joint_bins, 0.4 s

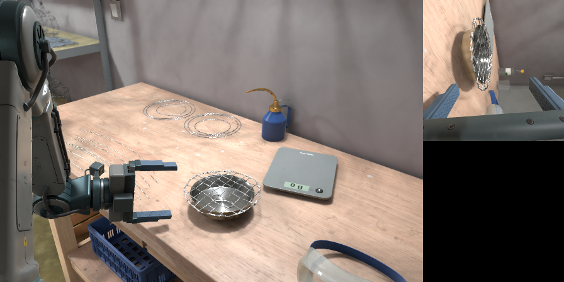R joints -47 31 8 129 89 -84 69, 467 190 88, 83 -54 -16, 14 -8 99, 110. Torso joints 462. Camera 62 -287 527, 67 58 -46, 65 -76 -1

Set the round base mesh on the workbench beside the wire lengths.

128 136 126 124 128 125 132 162 128
